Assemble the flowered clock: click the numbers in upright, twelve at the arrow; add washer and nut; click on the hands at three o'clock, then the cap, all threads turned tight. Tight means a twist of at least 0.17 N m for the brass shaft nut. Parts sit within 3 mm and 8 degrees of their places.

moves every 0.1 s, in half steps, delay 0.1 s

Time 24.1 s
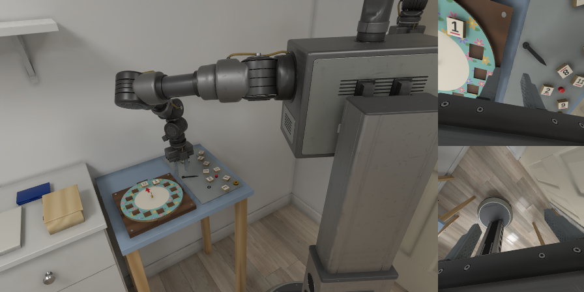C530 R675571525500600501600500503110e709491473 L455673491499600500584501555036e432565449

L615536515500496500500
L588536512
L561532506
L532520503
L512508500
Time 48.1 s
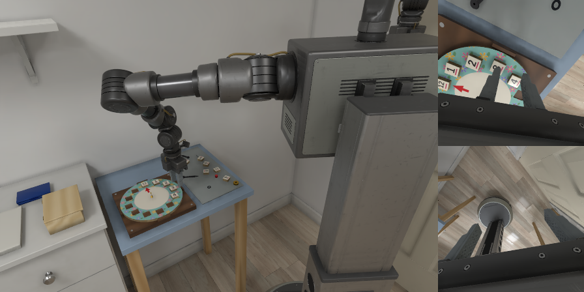C530 R675571525500600501600500503110e709491473 L450672473500600500574500433036e429560431

L527498595500426500500e517518587
L528500593500424500500e521524580
L529500594500424500500e525526580
L529500592500424500500e529520583
L529500594500424500500e531520579
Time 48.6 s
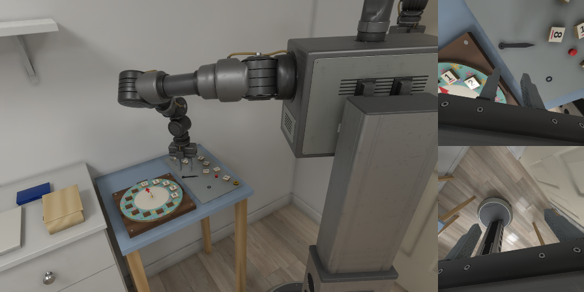C530 R675571525500600501600500503110e709491473 L457672496500600500599500489036e433565451

L526500594498426501500e536522579
L528500593500426500500e539520577
L529500594501424502500
L529508594501424502500
L528518593500426500500
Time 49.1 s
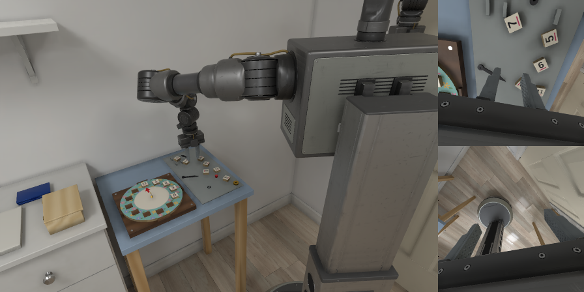C530 R675571525500600501600500503110e709491473 L463672519500600500587500549036e441569470

L525530587500430500500
L521536578500438500500
L518538559501452502500
L511530540501468502500
L505518520501482502500
